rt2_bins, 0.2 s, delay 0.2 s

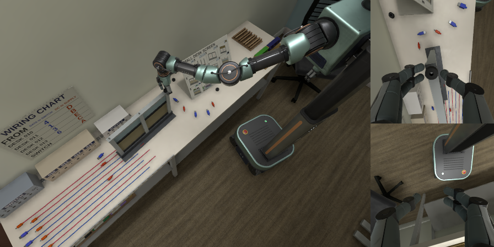R 130 -256 84, -5 4 -100, 2 100 4, 45, tips 0 -31 145, 12 30 146, -12 30 146. L 384 745 293, 2 1 -100, -100 -8 -2, 31, tips 0 25 146, 12 -23 147, -12 -24 146. Base. Camera -274 971 1271, 39 -21 -90, -47 -88 0

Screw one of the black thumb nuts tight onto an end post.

0 128 128 128 128 128 128 164 128 128 128 128 128 128 128 128 128 128 127 128 128 129 213 192 128 128 128 128 128 128 128 128 128 128 128 128
